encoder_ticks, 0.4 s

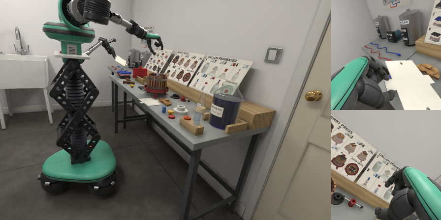R joints 33 87 -40 140 18 -53 78, 466 -258 1147, 51 0 -86, 86 0 51, 32, tips 15 14 124, 15 79 125, 6 44 74, -10 40 66, -22 39 59. L joints -3 13 41 116 2 -67 38, 394 575 1020, 42 7 -91, -36 -90 -24, 12, tips 17 -29 124, 17 -67 125, 7 -45 63, -10 -43 56, -22 -42 51. Torso joints 379. Base. Camera -87 -1326 1184, 49 80 -35, 87 -49 10
2420,3042,1593,3640,2248,1441,2930,32,15,14,124,15,79,125,6,44,74,-10,40,66,-22,39,59,2017,2191,2512,3372,2070,1280,2481,12,17,-29,124,17,-67,125,7,-45,63,-10,-43,56,-22,-42,51,379,0,0,2048

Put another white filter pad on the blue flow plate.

2421,3042,1594,3641,2250,1440,2929,32,15,14,124,15,80,125,6,44,74,-10,40,66,-21,39,59,1962,2190,2605,3251,2173,1420,2646,0,20,-60,111,20,-35,111,7,-45,63,-10,-42,56,-22,-42,51,378,0,0,2048
